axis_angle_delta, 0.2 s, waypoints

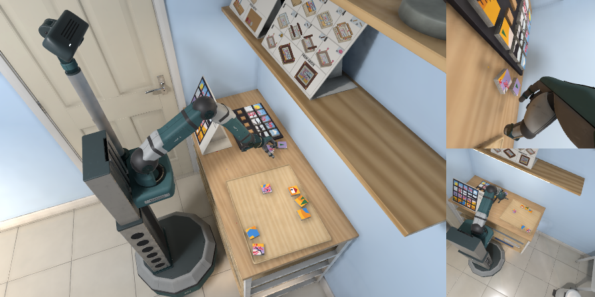R 725 39 62, 46 -45 -76, 70 71 0, 37, tips 15 11 124, 15 82 125, 7 44 74. Base. Camera 178 -784 1227, 19 62 -76, 93 -35 -6

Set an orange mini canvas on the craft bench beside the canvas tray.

position: -0.6 -7.2 0.0; rotation: 0.29 0.26 -0.92 9.2; gripper: 3.7; thumb: 0.0 0.1 0.0; index: 0.0 0.0 0.0; middle: 0.0 0.0 0.0
base: 0.0 0.0 0.0
